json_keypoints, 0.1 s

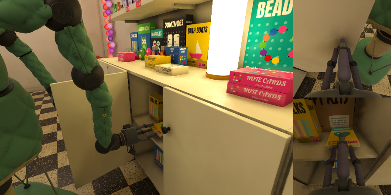R 490 -447 52, 70 -71 0, -62 -61 50, 43. L 397 -20 155, -54 -79 -27, -79 38 47, 27. Camera -205 -653 490, 89 29 -34, 30 -95 -4
{"right": {"points": [405.2, -361.5, 52.1, 509.0, -427.6, 36.2, 470.0, -466.2, 67.6]}, "left": {"points": [462.6, 75.6, 188.2, 378.8, -10.7, 166.5, 415.8, -28.5, 144.4]}}

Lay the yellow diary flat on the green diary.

{"right": {"points": [418.0, -373.6, 55.9, 521.8, -439.8, 40.2, 482.7, -478.3, 71.6]}, "left": {"points": [460.3, 75.7, 185.3, 386.5, -15.1, 156.8, 402.3, -22.7, 147.2]}}
